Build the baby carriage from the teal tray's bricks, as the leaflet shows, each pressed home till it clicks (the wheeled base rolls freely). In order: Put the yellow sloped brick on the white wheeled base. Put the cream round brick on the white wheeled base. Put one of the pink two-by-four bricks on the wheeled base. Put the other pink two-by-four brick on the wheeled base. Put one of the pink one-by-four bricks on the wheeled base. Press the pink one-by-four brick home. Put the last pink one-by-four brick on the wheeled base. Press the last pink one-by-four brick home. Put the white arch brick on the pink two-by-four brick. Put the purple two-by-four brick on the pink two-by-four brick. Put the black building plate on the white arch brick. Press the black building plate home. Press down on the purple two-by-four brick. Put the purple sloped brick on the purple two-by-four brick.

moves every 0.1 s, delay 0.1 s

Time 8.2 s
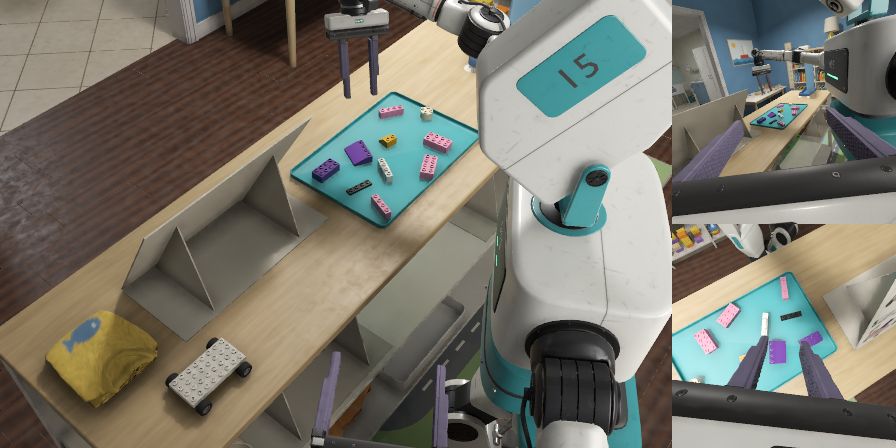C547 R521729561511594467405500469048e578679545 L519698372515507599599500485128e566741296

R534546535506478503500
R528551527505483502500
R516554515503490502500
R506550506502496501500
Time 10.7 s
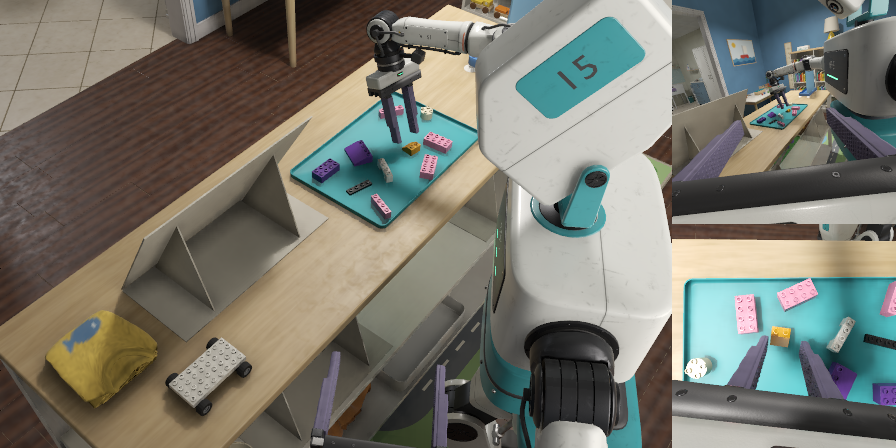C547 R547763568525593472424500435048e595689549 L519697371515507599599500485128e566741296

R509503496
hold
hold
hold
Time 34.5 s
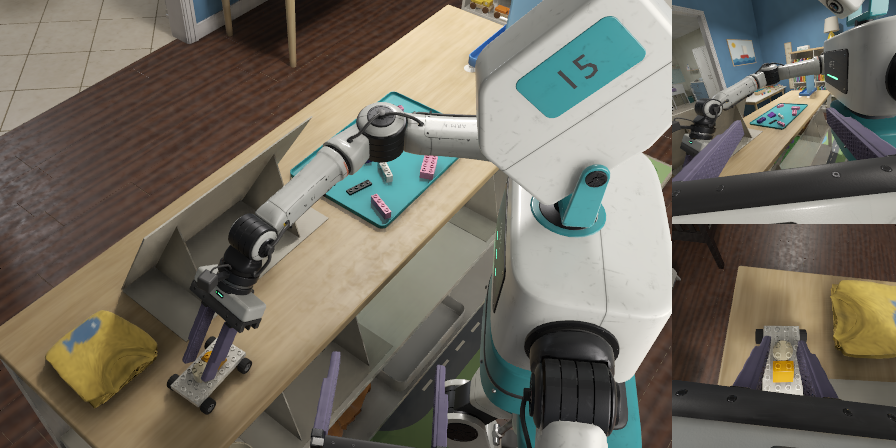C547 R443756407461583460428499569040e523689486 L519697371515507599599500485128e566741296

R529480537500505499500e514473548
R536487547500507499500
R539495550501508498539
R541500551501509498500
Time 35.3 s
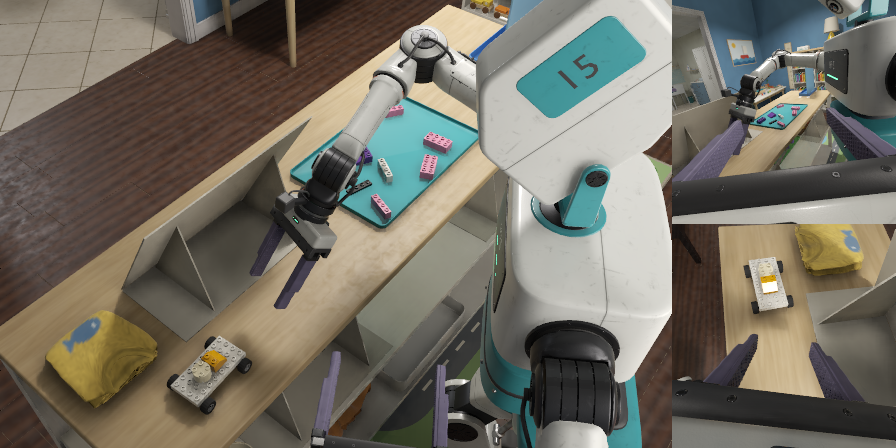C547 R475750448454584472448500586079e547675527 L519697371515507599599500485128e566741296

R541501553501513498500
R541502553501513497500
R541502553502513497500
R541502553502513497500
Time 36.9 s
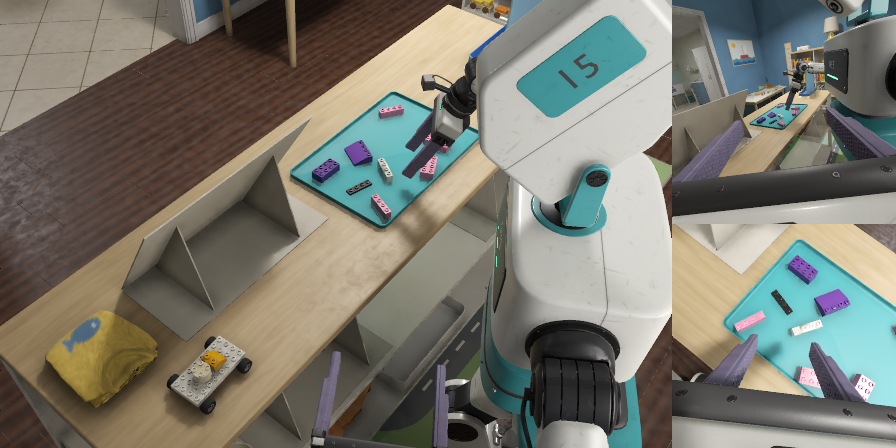C547 R547752538455589509520500598079e651706526 L519698371515507599599500485128e566741296

R531524539500507498500e520505478
R520526524e512503486
R509523511501503499500e505503493
R503513504
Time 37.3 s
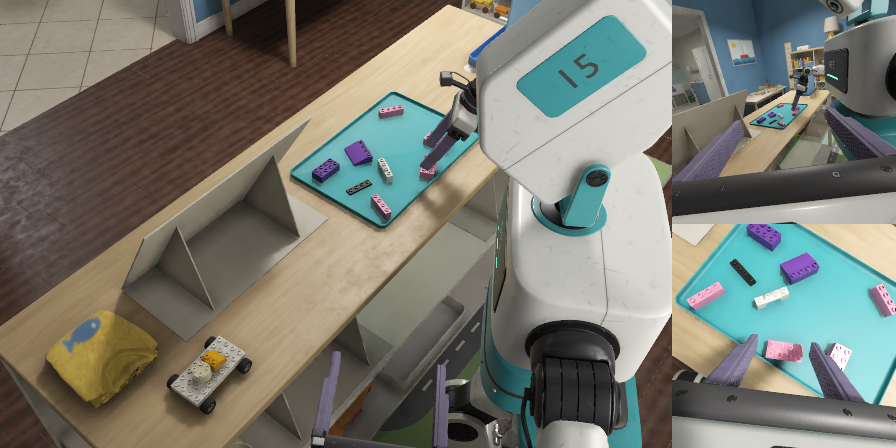C547 R557762549457590511526500596079e657708519 L519697371515507599599500485128e566741296

hold
hold
R500500500
R500501500
R500506500
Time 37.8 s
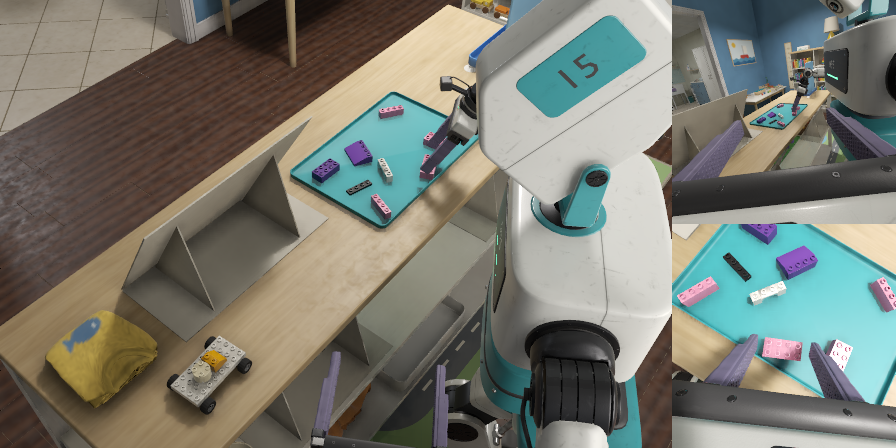C547 R557763549458590512527500596079e657708519 L519698371515507599599500485128e566741296

R500512500
R501514500
R500512500
R500508499
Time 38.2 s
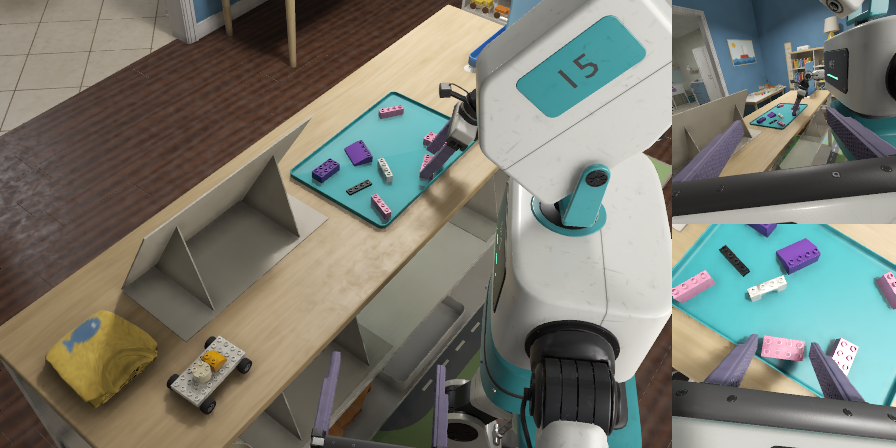C547 R557769549458590512527500596079e657708518 L519698371515507599599500485128e566741296

hold
hold
R500499500500500500460
R500500500500500500460
R500500500500500500460
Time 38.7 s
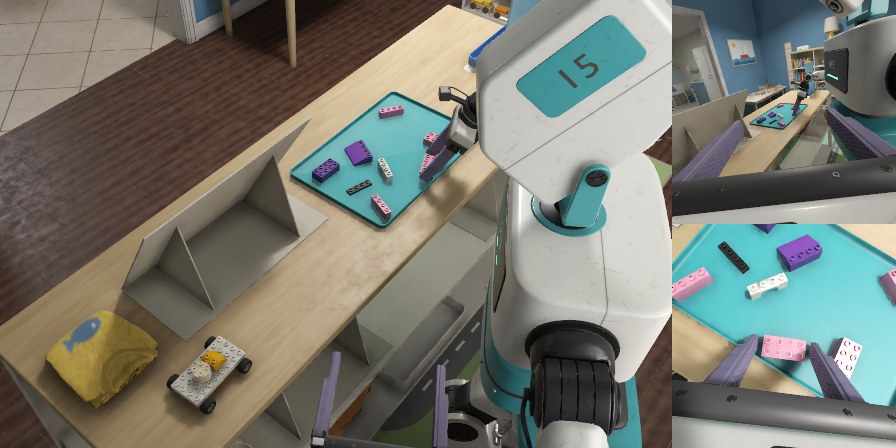C547 R557769549458590512527500596077e657708518 L519698371515507599599500485128e566741296

R500500500500500500460
R500500500500500500490
R500500500500500500490
R500500500500500500490
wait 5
R500489500e499501500
R499476499e498499502
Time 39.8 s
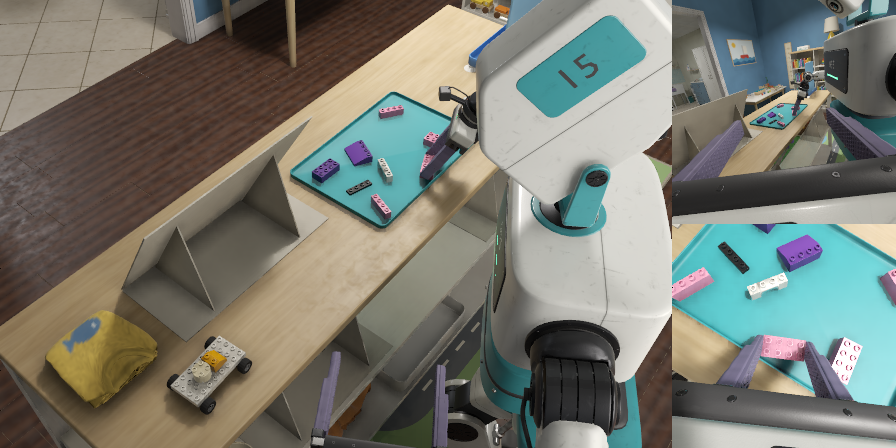C547 R557769549458590512527500596062e657708518 L519697372515507599599500485128e566741296

R492463490499497500500e494496509
R483457479500495500500e487494517
R472465466500492500500e478491525
R463479455500490500500e468488532
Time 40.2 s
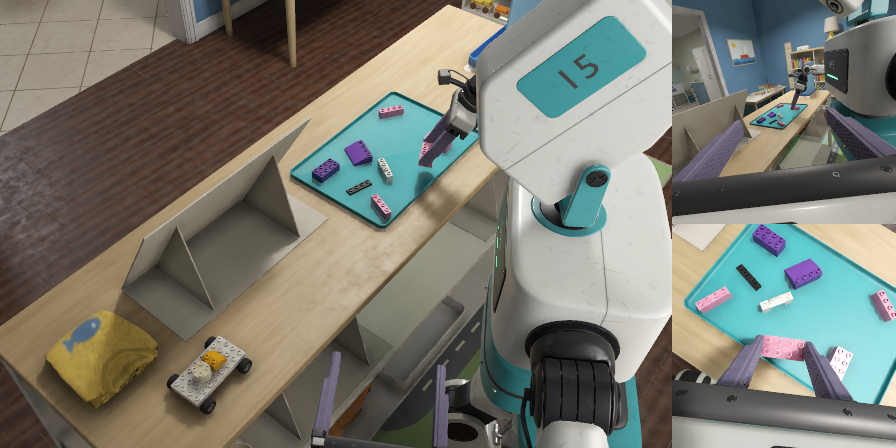C547 R552753543457590510523500597062e652706525 L519698372515507599599500485128e566741296

R459490450499488500500e460485535
R458497448499487500500e454483535
R458499447499486501500e447479532
R459500447500486501500e441474529
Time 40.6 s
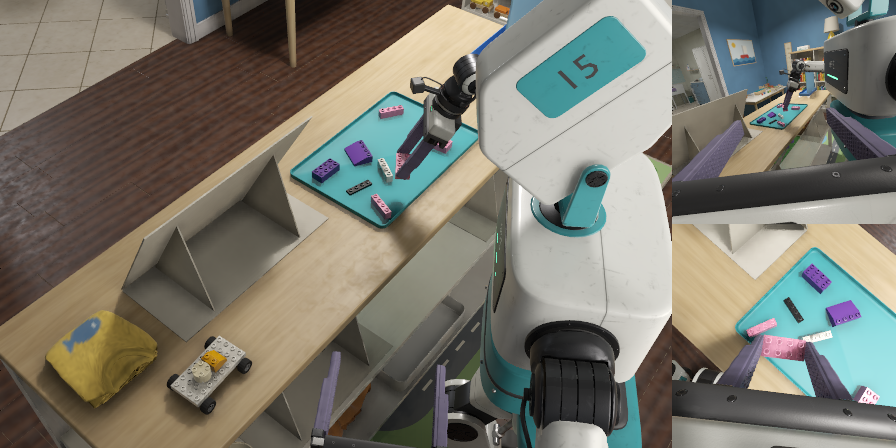C547 R534749522457590502505500600062e632698541 L519697372515507599599500485128e566741296

R459500447500485501500e434471524
R458500447499484501500
R458500447499483500500
R458500447499483500500
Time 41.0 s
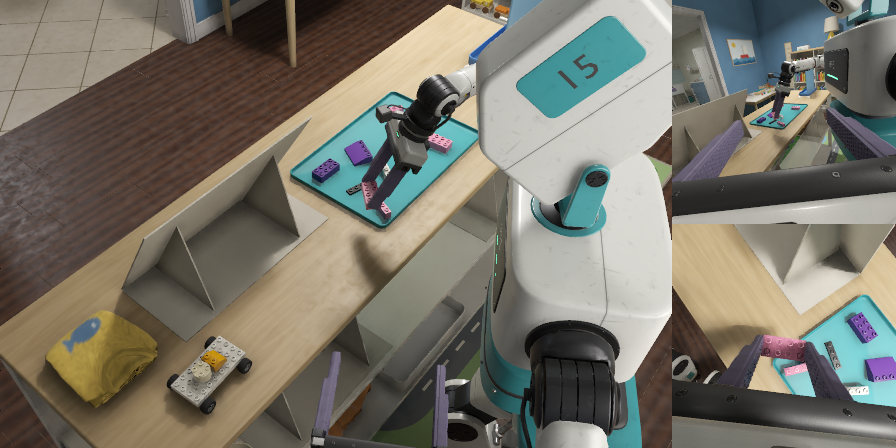C547 R516749499457590492482500598062e600685549 L519698372515507599599500485128e566741296

R458499447499483501500e430475491
R458499448499483501500e434478484
R458499448499483501500e437484478
R458500448499483501500e441490473
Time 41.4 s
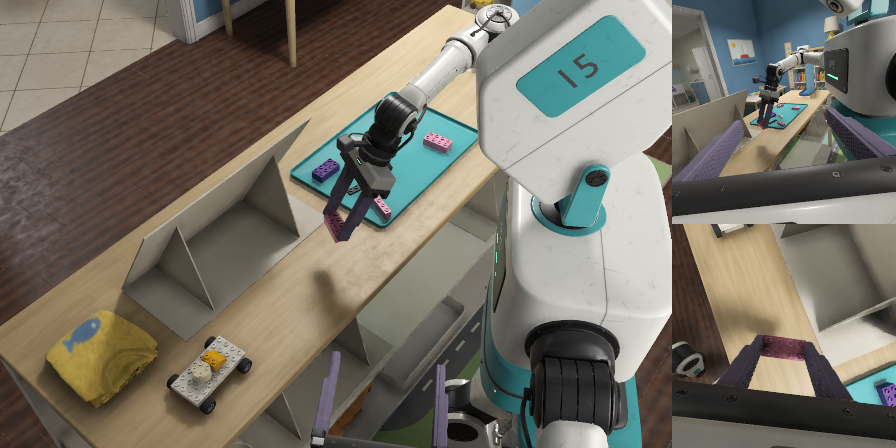C547 R497749476461590482457500590062e570675542 L519698372515507599599500485128e566741296

R458499448499484502500
R458499448499485502500
R458499448500485501500
R458499449500486501500
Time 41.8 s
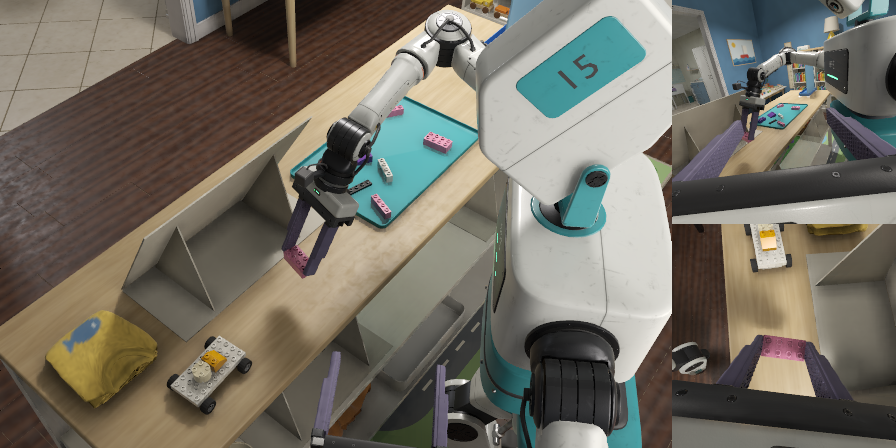C547 R480749453467590473437500578062e546674526 L519698372515507599599500485128e566741296

R457500449499487501500
R457501450499488502500e464509451
R460504453499490502500
R464508458499492502500
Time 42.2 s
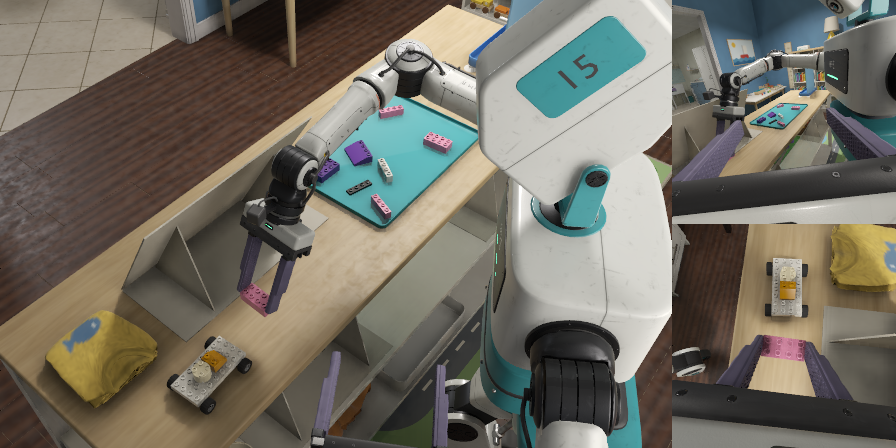C547 R462749431473590466423501564062e530679505 L519698372515507599599500485128e566741296

R473513471500495501500
R483514485500497502500
R492509495
hold
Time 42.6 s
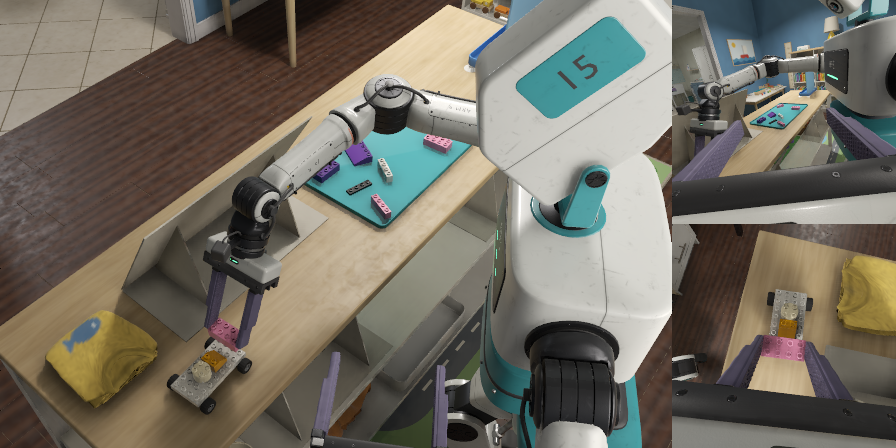C547 R453755420475590464419500558062e525684494 L519698371515507599599500485128e566741296

R499501501500500500500
hold
hold
R499507501
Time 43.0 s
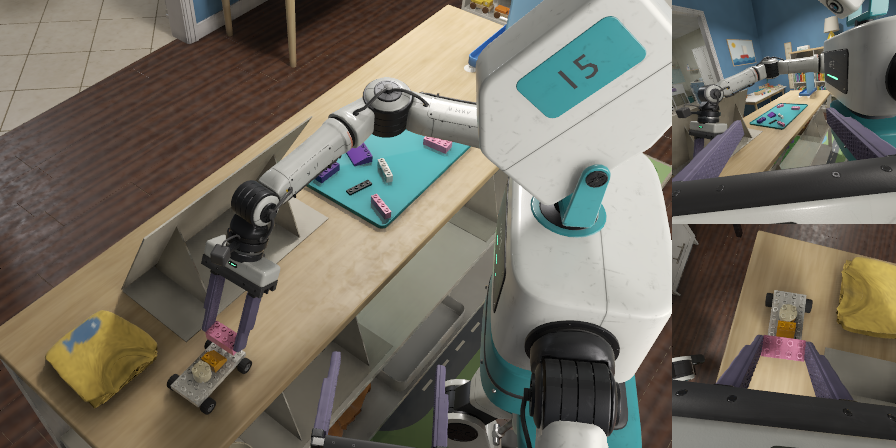C547 R452755420474590464419500558062e525684494 L519698371515507599599500485128e566741296

R499513501
R499514500
R499511500
R500509500
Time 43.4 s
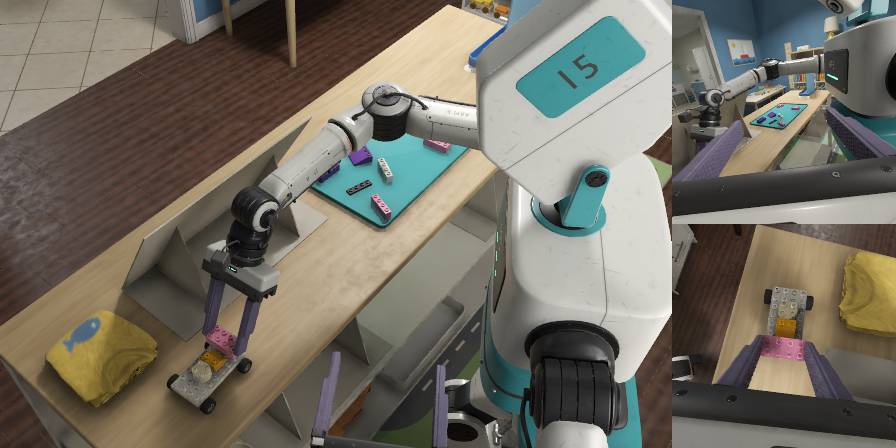C547 R452760420475590464418500558062e524687493 L519698372515507599599500485128e566741296

R501508500
R501507500
R502510501501500499500
R503513502502500498500
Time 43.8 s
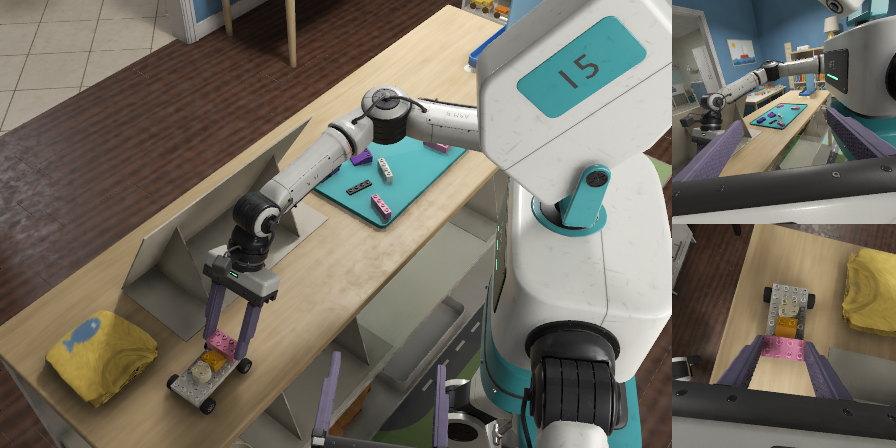C547 R452762420474589464419500558062e524688493 L519697371515507599599500485128e566741296

R504516502
R504519502502500497500
R504519502502499497500
R505520502
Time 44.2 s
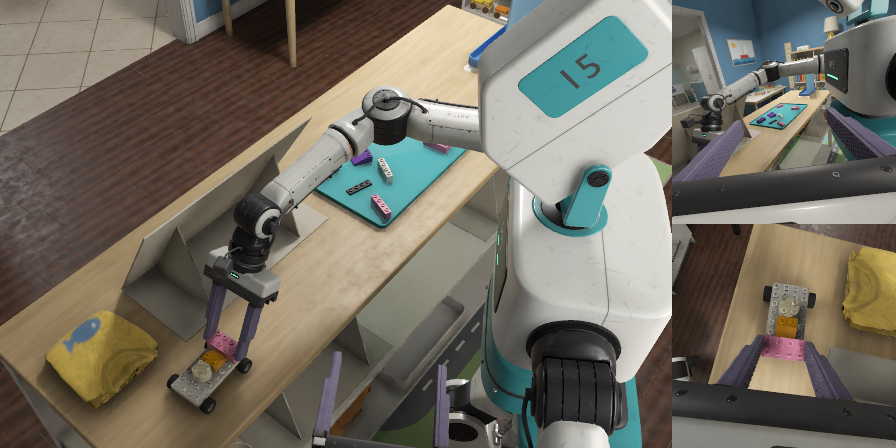C547 R452762420474590464419500558062e524689493 L520697372515507599599500485128e566741296

hold
hold
R503515501502500498500
R502510501
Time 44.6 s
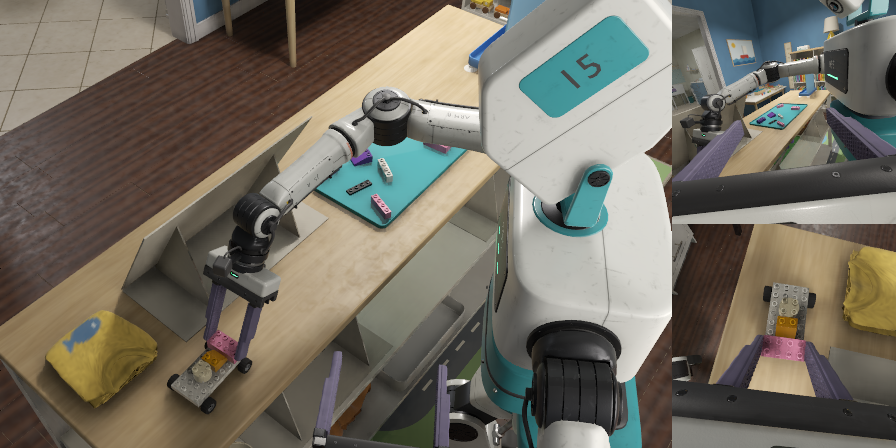C547 R452762420474590464418500558062e524689493 L520697371515507599599500485128e566741296

R501505500501500499500
R500501500500500500510
R500500500
hold
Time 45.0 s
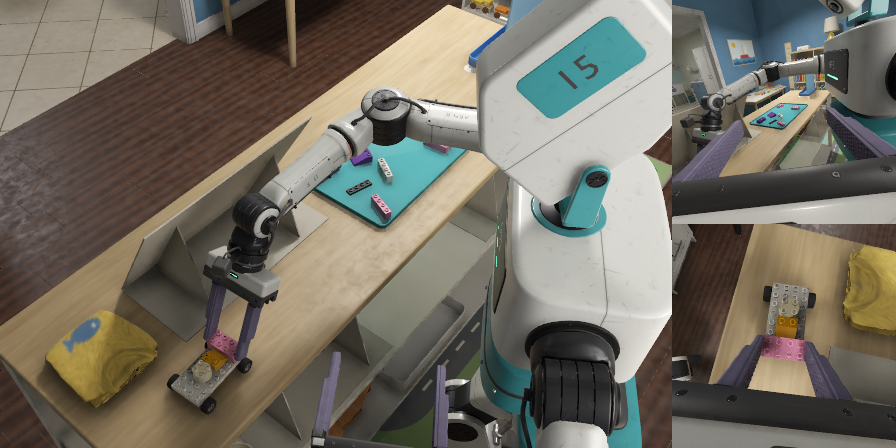C547 R452762420474590464418500558062e524689493 L519698371515507599599500485128e566741296

hold
hold
hold
R500489500
R504478503
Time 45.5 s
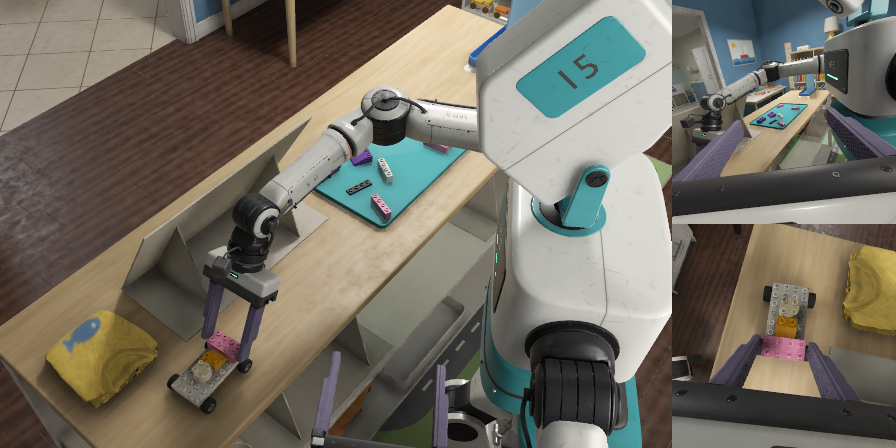C547 R452762420475590464418500558072e524688493 L519697371515507599599500485128e566741296

R520473513
R537477524
R547485533499500500500
R552493537499500500507e533487554
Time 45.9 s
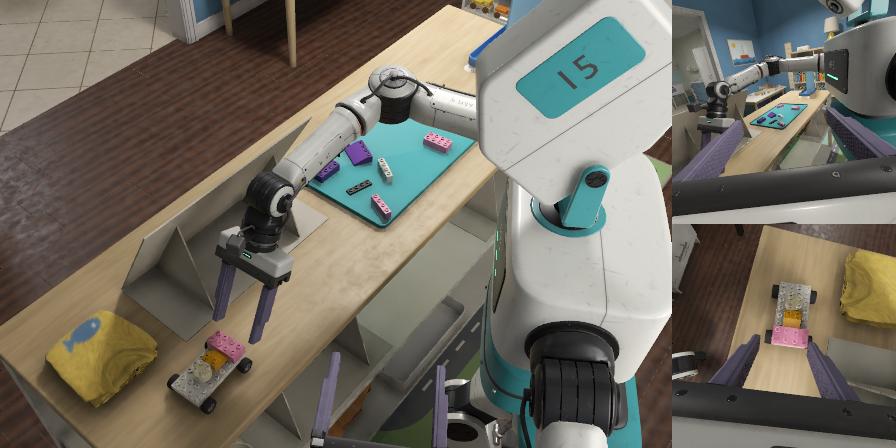C547 R463751427474589464419499558072e532680510 L519697371515507599599500485128e566741296

R552498540499500500500e537490550
R551500541e541495547
R551501542499499499500e548500547
R550501544499499500500e553502542
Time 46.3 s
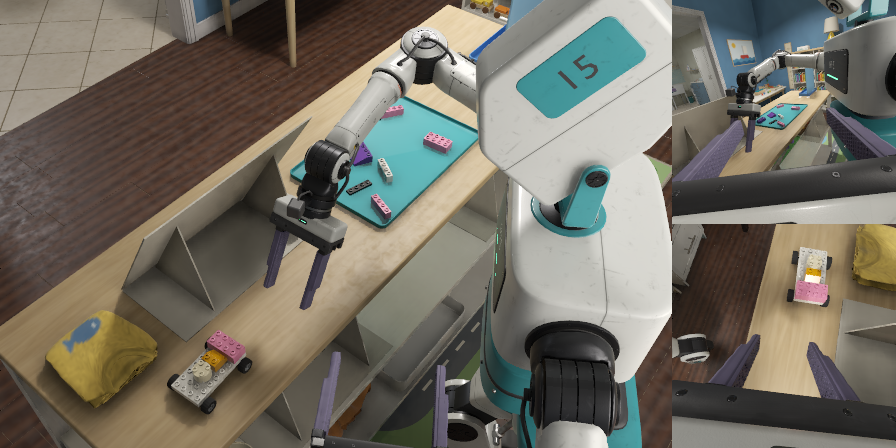C547 R485750444472589463419499558079e551677531 L519697371515507599599500485128e566741296

R548501545
R546501546499500499500
R545501548499500499500
R544501549499499500500
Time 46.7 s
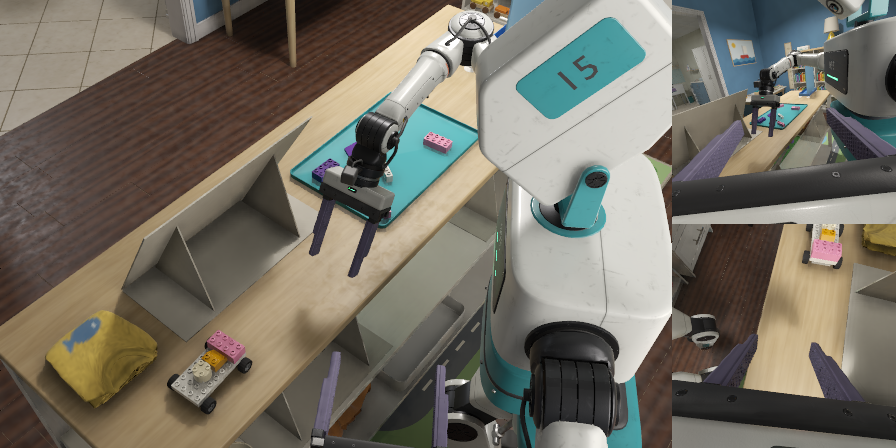C547 R506750463471588461419499558079e579681546 L519697371515507599599500485128e566741296

R542501550499499500500
R541501552499500500500
R539501553499500500500
R537501554
